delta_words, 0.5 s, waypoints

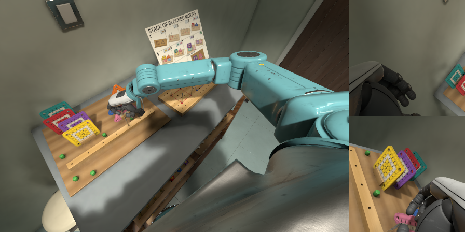R -202 428 333, -11 99 2, -97 -11 21, 10, tips 17 29 106, 18 65 108, 7 44 74. L -504 142 144, 0 100 0, 55 0 -83, 23, tips 15 -28 124, 24 -65 125, 6 -65 125. Base. Head -33 52. Camera 524, 0 79 61, 100 0 0

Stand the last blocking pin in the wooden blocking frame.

R down 21 tipaway 0 close 7t500504500i500494500m500500500 L right 0 open 1t500501500i500500500m500500500 B500500500
